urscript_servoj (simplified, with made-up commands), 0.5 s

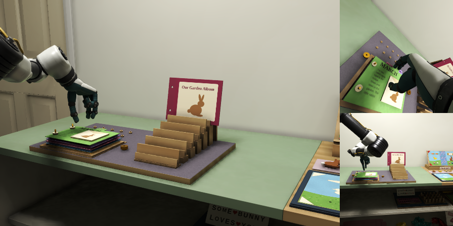R joints -27 48 116 11 -58 48, 337 -440 109, -5 -10 -99, 94 -33 -1, 48, tips 15 15 124, 24 76 125, 6 81 125, -10 40 66, -21 39 59. Torso joints 432. Base. Camera -793 -989 400, 95 21 -23, 21 -98 -1
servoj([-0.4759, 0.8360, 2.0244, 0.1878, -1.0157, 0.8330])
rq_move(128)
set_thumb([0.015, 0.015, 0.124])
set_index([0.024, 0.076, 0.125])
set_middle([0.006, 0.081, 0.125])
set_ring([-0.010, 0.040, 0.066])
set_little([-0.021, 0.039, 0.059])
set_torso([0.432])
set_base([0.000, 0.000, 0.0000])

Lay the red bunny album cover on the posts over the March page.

servoj([0.0029, 0.5803, 1.6152, -0.2234, -1.2416, 0.1440])
rq_move(210)
set_thumb([0.015, 0.031, 0.124])
set_index([0.024, 0.061, 0.125])
set_middle([0.006, 0.065, 0.125])
set_little([-0.022, 0.039, 0.059])
